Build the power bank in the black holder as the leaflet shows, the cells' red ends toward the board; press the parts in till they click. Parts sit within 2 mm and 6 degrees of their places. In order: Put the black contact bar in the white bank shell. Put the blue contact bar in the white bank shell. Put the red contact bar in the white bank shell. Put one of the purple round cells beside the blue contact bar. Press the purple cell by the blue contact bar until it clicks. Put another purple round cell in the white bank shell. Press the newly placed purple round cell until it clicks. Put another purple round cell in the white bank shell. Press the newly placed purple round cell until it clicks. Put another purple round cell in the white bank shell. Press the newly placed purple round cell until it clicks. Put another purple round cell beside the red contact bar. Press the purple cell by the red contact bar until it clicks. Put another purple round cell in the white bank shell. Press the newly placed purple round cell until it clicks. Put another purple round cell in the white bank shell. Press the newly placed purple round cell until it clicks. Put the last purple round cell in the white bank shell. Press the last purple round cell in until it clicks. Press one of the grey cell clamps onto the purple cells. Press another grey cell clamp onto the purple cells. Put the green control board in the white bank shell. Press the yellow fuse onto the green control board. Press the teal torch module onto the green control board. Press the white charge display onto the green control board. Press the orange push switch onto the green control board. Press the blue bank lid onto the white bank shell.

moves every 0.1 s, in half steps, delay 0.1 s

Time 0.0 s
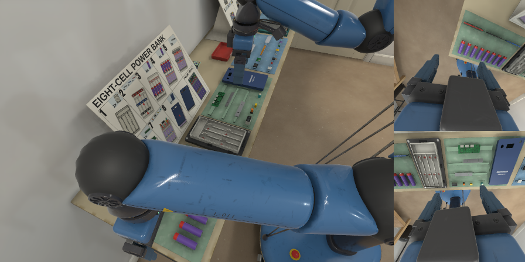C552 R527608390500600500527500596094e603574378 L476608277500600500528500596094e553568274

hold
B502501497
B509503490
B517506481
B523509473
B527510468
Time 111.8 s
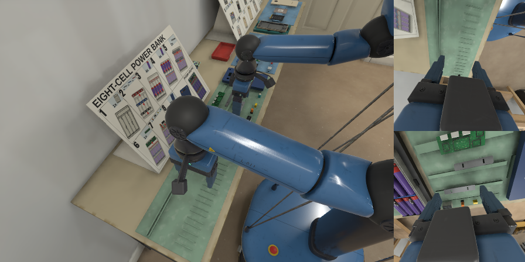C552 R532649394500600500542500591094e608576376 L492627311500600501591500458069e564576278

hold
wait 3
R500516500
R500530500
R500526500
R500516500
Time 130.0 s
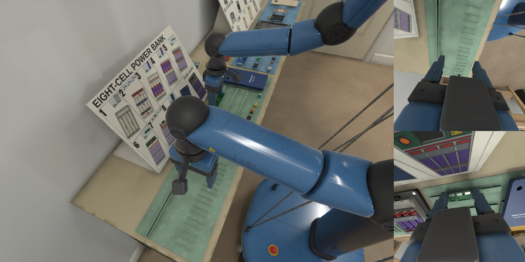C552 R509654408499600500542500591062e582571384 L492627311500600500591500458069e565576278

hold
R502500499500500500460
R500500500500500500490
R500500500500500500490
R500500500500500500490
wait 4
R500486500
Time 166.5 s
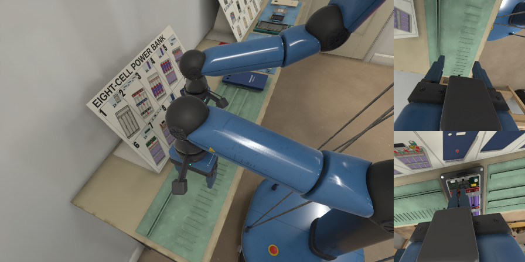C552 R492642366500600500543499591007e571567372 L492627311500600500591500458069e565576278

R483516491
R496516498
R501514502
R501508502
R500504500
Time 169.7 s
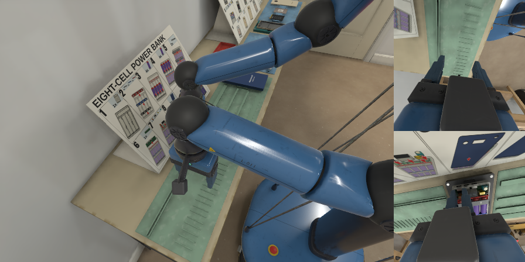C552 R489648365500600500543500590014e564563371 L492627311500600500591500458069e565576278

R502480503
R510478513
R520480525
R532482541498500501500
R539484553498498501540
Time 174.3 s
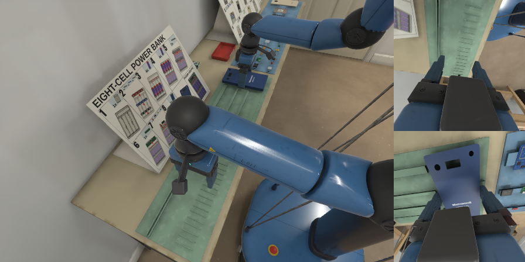C552 R542653436500600500539500592094e600575385 L492627311500600500591500458069e565576278

R500500500500500500460
hold
hold
hold
hold
R500500500500500500490
R500500500500500500490
R500500500500500500490
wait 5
R500486500
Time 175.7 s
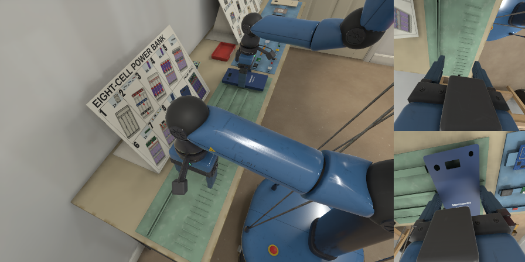C552 R542653436500600500539500592092e600575385 L492627311500600500591500458069e565576278

R499474498
R494470487
R488472469
R480472452
R473474440500502500500
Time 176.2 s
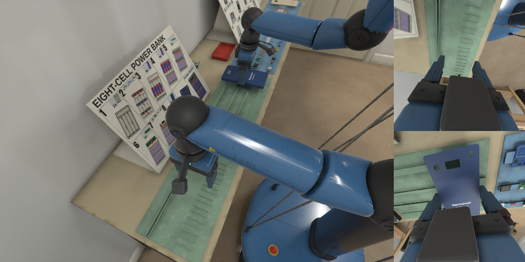C552 R540647433500600500539500592092e601575383 L492627311500600500591500458069e565576278

R465482423
R459492410
R458498405498502501500
R458500405
R457498407
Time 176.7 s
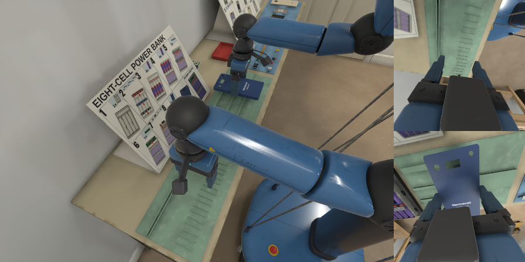C552 R530643412500600501540499592092e603576379 L492627311500600500591500458069e565576278

R456498405
R457498404497502500500
R457498404
R456496405498502501500
R458498408
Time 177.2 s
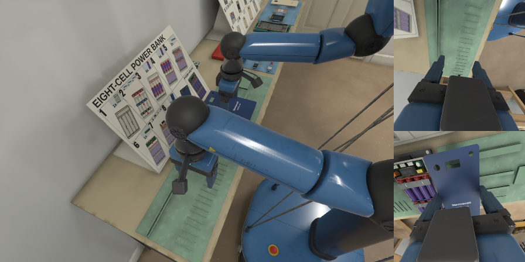C552 R519643386500600501541500591092e598575377 L492627311500600500591500458069e565576278

R462500420
R469504435
R477506452
R484504467500502500500
R492504483
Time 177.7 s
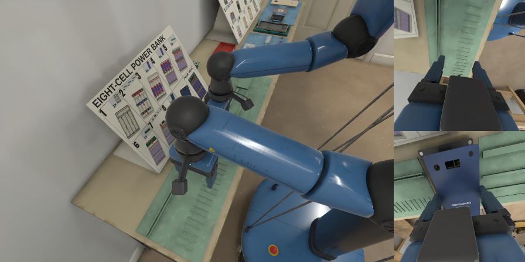C552 R510644366500600500542500591092e589574373 L492627310500600500591500458069e565576278

R498506494
hold
hold
hold
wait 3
R501502502
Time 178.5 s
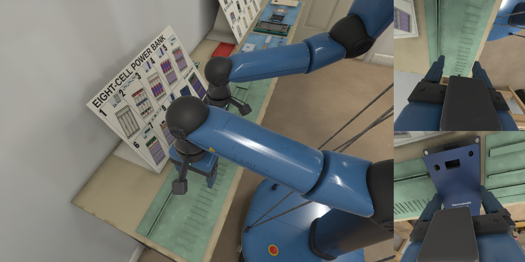C552 R508645363500600501543500590092e587573373 L492627311500600500591500458069e565576278

R501504502500498500500
R500508500
R499512498
R500514500
R500512500
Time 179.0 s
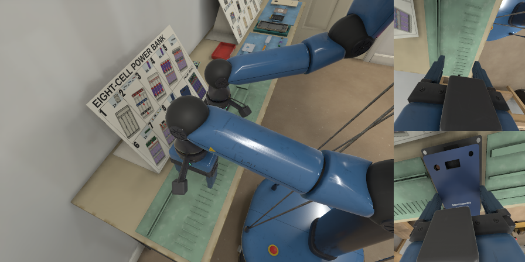C552 R508647364500600501542500591092e587573372 L492627311500600500591500458069e565576278

R500510500
R500510500
R500512500
R500514500
hold
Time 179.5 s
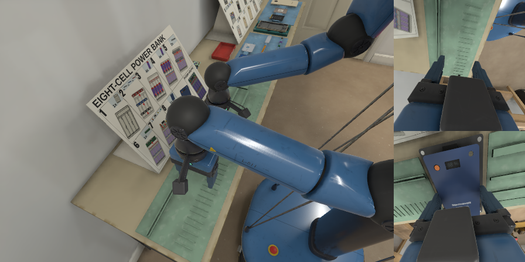C552 R508649364500600501543499590092e586573372 L492627311500600500591500457069e565576278

hold
hold
R500516500
R500518500
hold
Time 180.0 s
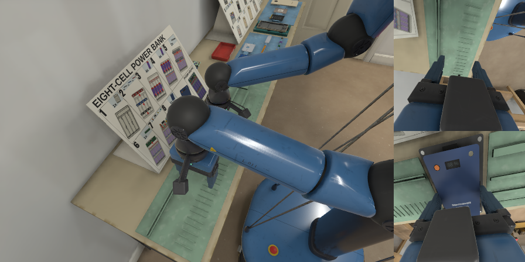C552 R508649364500600501543500590092e586573372 L492627311500600500591500457069e565576278

hold
hold
R501510502
R501502502500498500514
R500500500
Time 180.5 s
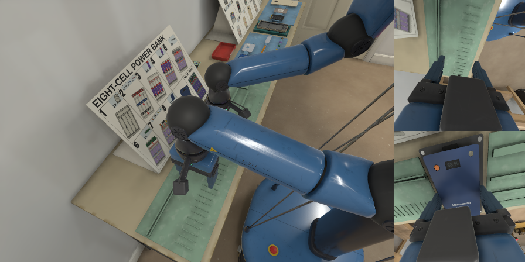C552 R508649364500600500542500591092e586573372 L492627310500600500591500458069e565576278

R500500500
R500496500
R500492500500500500500
R500486500
R500484500
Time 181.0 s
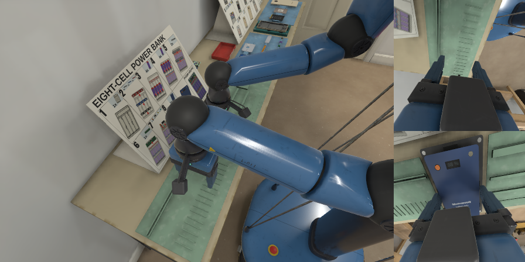C552 R508648364499600500542500591094e586573372 L492627311500600500591500458069e565576278

R500480500
R504476502
R513472510
R523468520
R536462530
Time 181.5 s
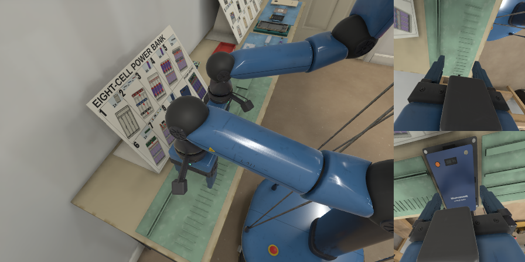C552 R510641365499600500542500591094e589574373 L492627311500600500591500458069e565576278

R545460538
R558464548
R569468558
R574470561
R571470558
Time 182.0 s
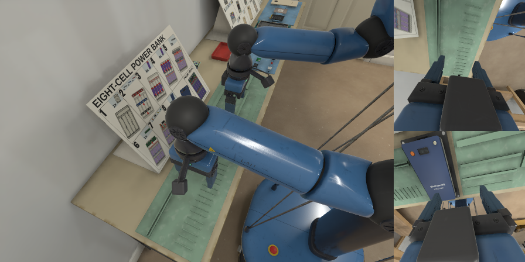C552 R525631378499600500542500591094e604576375 L492627311500600500591500458069e565576278

R561474551
R549480543
R536486530
R526490520
R514494512
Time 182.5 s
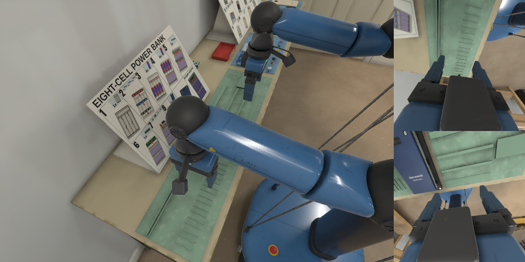C552 R539625389499600500542500591094e617576374 L492627311500600500591500458069e565576278

hold
hold
hold
hold
hold
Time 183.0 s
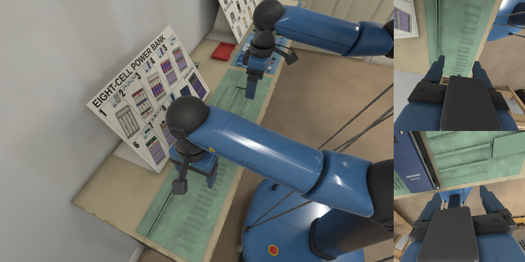C552 R540625390499600500542500591094e618576374 L492627311500600500591500458069e565576278

hold
hold
hold
hold
hold
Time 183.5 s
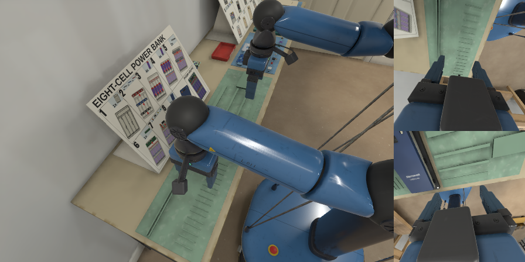C552 R540625390500600500542500591094e618576374 L492627311500600500591500458069e565576278

done
